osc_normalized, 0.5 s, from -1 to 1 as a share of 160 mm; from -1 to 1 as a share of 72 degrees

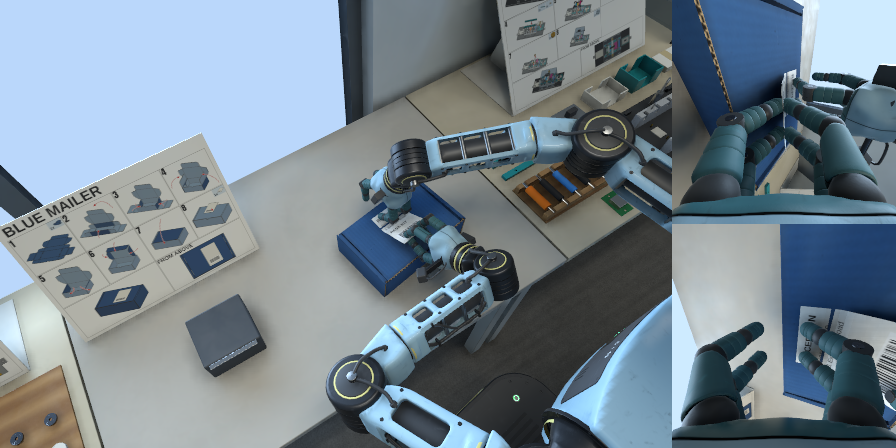R 617 -1 875, 34 0 -94, -94 0 -34, 37, tips 19 -28 131, 19 24 130, -19 25 130, -19 -28 131. L 506 0 887, 87 -4 -50, 50 -3 87, 0, tips 19 4 131, 19 -6 130, -19 -5 131, -19 6 130. Base. Camera 188 407 1752, 44 -29 -85, -63 -77 -6

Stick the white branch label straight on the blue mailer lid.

[0.000, 0.000, 0.000, 0.000, 0.000, 0.000, 0.15, 0.000, 0.000, 0.000, 0.000, 0.028, 0.002, 0.000, 0.020, 0.007, 0.000, 0.000, 0.000, -0.010, -0.004, -0.001, -0.001, 0.007, 0.009, 0.73, 0.001, 0.163, 0.043, 0.000, -0.188, 0.066, 0.000, -0.207, 0.073, 0.000, 0.171, 0.056, 0.000, 0.000, 0.000]
